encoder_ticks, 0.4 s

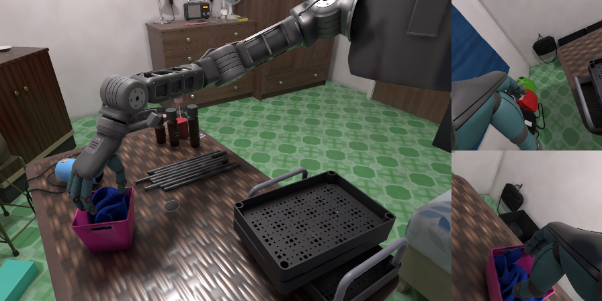R joints 53 44 -38 61 53 -59 3, 711 -450 120, 1 0 -100, 100 0 1, 58, tips 15 10 124, 21 84 125, 4 83 125, -13 84 122. L joints 69 58 -52 134 61 -98 64, 451 194 307, 0 0 -100, -100 0 0, 96, tips 15 12 123, 21 -106 124, 4 -106 125, -13 -107 122. Torso joints 265. Base. Camera 959 33 531, -70 -49 -52, -57 82 -1
2650,2546,1621,2744,2657,1373,2087,58,15,10,124,21,84,125,4,83,125,-13,84,122,2831,2711,1460,3576,2737,932,2775,96,15,12,123,21,-106,124,4,-106,125,-13,-107,122,265,0,0,2048

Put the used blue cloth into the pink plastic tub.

2702,2586,1617,2815,2676,1285,2121,96,15,-12,123,21,106,124,4,106,125,-13,106,121,2831,2712,1461,3576,2738,932,2775,96,15,12,123,21,-106,124,4,-106,125,-13,-107,122,265,0,0,2048
